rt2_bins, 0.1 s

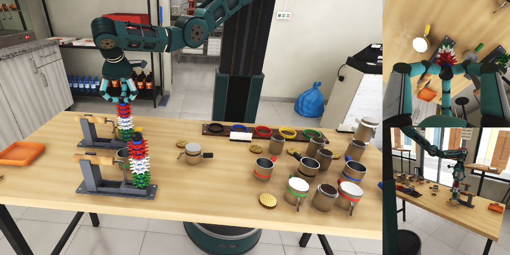R 296 -469 198, 0 0 -100, 100 9 0, 22, tips 0 -20 136, 17 10 136, -16 9 136. Base. Camera 1001 -203 521, -86 -2 -51, -4 100 3

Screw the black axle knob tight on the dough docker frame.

0 128 128 128 128 128 128 242 128 127 129 130 130 129 126 130 129 128 128 128
